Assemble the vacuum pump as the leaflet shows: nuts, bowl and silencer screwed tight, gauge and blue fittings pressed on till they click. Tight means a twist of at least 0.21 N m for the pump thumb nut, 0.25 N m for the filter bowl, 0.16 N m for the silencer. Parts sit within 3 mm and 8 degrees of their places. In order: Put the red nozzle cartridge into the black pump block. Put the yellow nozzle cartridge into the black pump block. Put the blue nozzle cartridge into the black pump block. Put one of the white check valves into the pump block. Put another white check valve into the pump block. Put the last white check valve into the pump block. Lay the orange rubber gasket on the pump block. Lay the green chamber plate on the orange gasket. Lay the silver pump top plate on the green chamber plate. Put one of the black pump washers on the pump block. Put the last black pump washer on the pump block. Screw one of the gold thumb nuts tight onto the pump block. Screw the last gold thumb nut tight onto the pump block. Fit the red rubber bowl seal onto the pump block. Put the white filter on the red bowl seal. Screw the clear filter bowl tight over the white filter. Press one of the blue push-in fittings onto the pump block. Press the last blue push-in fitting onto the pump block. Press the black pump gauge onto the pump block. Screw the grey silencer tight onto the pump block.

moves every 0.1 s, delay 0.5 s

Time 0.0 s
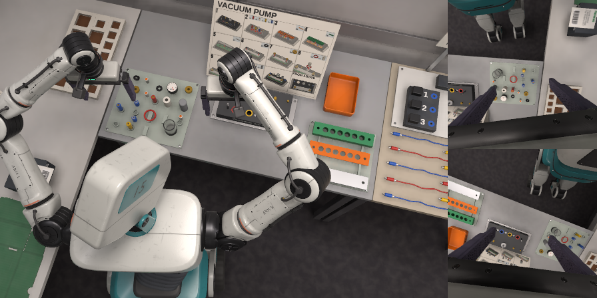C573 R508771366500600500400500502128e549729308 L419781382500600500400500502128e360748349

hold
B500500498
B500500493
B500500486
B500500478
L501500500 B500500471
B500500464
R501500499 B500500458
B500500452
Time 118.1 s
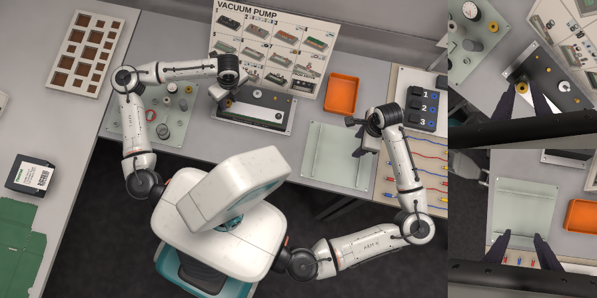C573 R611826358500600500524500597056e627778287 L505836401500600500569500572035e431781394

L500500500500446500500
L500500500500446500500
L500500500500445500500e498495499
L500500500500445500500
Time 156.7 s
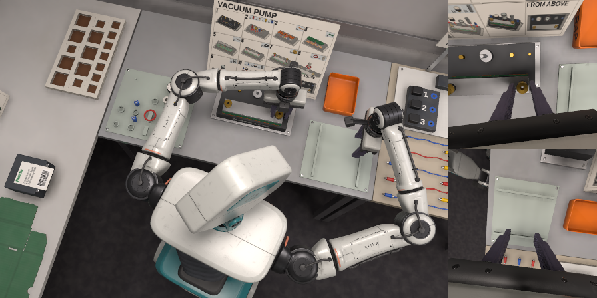C573 R611827358500600500524500597056e627777287 L549836390500600500600500497035e475780390

L500500500500445500500
L500500500499445500500e499497500
L500500500499445500500
L500500500500445500500
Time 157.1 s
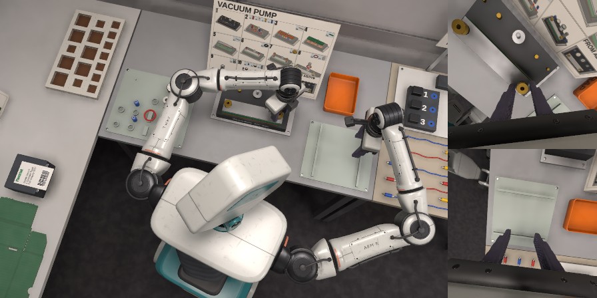C573 R611826358500600500524500597056e627777287 L549837390500600500569500572035e475779389

L500501500500445500500e499495499
L500500500500446500500
L500499500500446500500
L500500500500445500500e500495499
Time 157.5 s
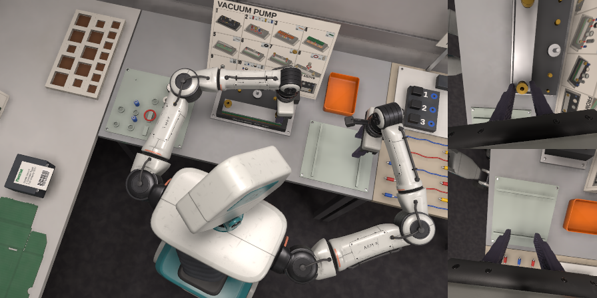C573 R611826358500600500524500597056e627777287 L549837390500600500493500600035e475777389

L500500500500445500500
L500500500500445500500
L500500500500445500500e499495499
L500500500500446500500
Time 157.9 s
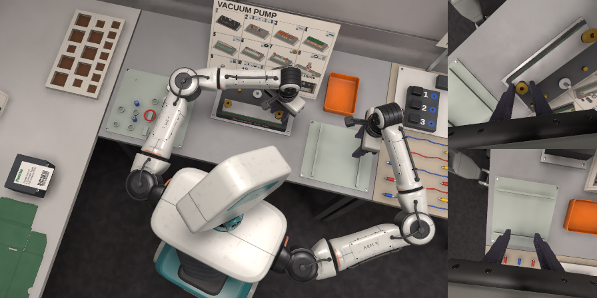C573 R611827358500600500524500597056e627778287 L549837390500600500421500562035e474775389

L500500499500446499500
L500500500500445499500e499493499
L500499501500449500500
L500499500500468500500
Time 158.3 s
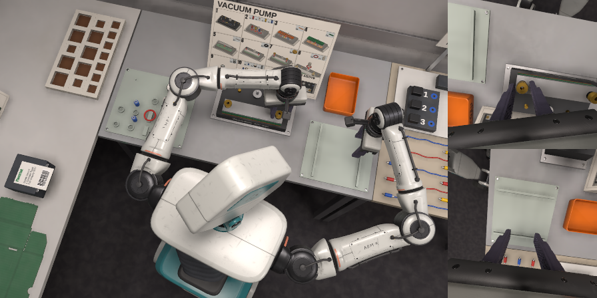C573 R611826358500600500524500597056e627777287 L549837390500600500402500483035e475773388

hold
hold
L500500500500500500465
hold
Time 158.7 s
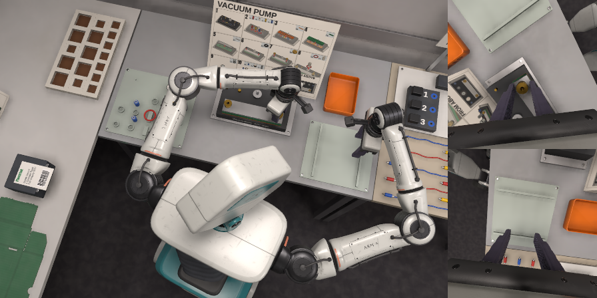C573 R611826358500600500524500597056e627777287 L549837390500600500447500415035e474771388

hold
hold
hold
hold
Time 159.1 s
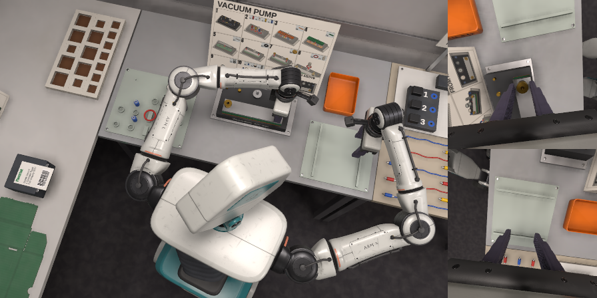C573 R611826358500600500524500597056e627777287 L549836390500600500473500404035e474770388

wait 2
L500500500500523500500
L500501500500547500500
L500501500500554500500e500504501
L500501500500554500500
L500501500500555500500
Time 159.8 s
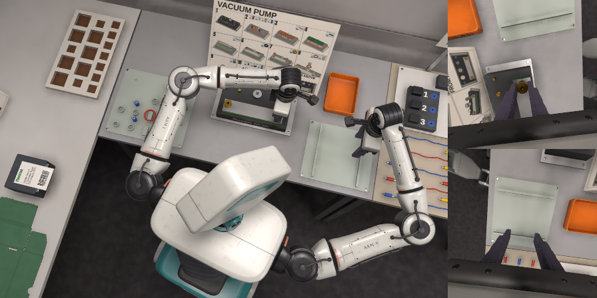C573 R611826358500600500524500597056e627777287 L549836390500600500473500404026e474770388

L500501500500555500500e502504501
L500501500500555500500
L500501500500554500500
L500501500500554500500
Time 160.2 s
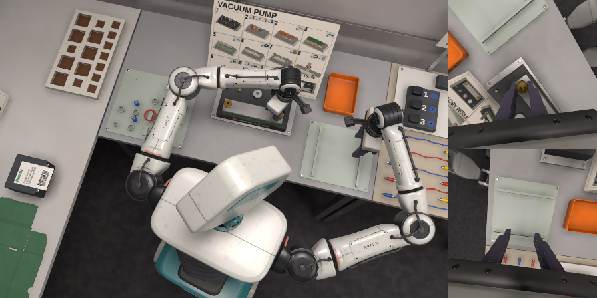C573 R611827358500600500524500597056e627777287 L549836390500600500426500432025e474771388

L500501500500555500500e501502500
L499501500500555500500
L499501500500555500500
L499501500500555500500
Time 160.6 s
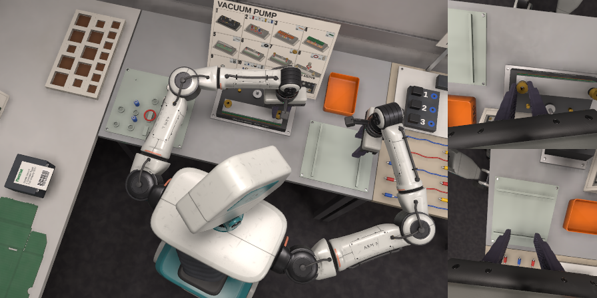C573 R611826358500600500524500597056e627777287 L550836390500600500400500509025e474773389

L499501500500554500500e501503501
L499501500500554500500
L499501500500555500500
L499501501500555500500e500502500
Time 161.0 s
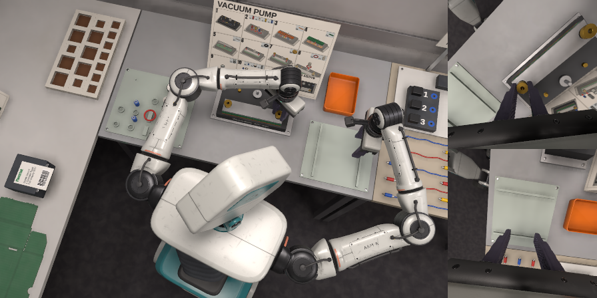C573 R611827358500600500524500597056e627778287 L550837390500600500440500580025e474775389

L499500501500555500500
L499501501500554500500
L499501501500554500500e501501500
L499501501500555500500
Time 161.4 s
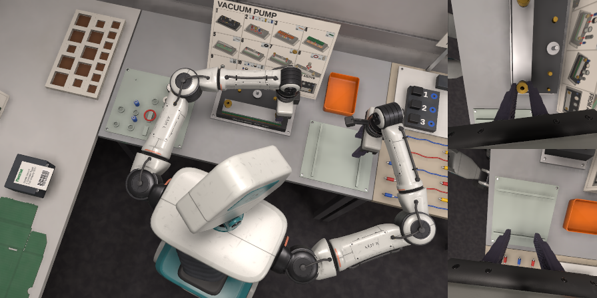C573 R611826358500600500524500597056e627777287 L550837390500600500519500598025e475777389

L499501501500555500500
L500501501500554500500
L500501501500554500500e499499500
L500501501500555500500
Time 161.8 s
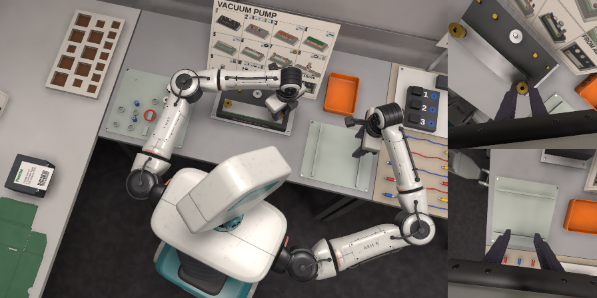C573 R611826358500600500524500597056e627777287 L550837390500600500585500552025e475779389

L500501501500555500500
L500501501500554500500
L500501501500551500510
L500501501500532500500
